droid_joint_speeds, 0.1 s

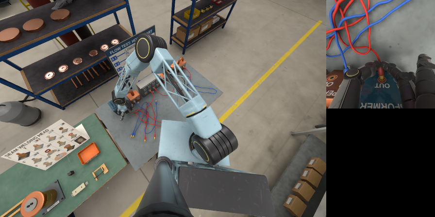R joints -36 72 36 98 -67 37 -24, 352 580 61, -2 -2 -100, -71 70 0, 0, tips 0 -13 177, 30 107 171, 0 8 179, -30 94 176. Torso joints 784. Base. Head 5 68. Camera -2 208 1060, 38 4 -92, 10 -100 0

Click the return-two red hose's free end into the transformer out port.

[-0.12, -0.10, -0.12, 0.10, -0.22, -0.16, 0.23, 1.00, 0.000, 0.000, 0.000, 0.000, 0.000, 0.000, 0.000, 0.000, 0.000, 0.000, 0.000, 0.000, 0.001, 0.000, 0.000, 0.00, 0.00, 0.00]
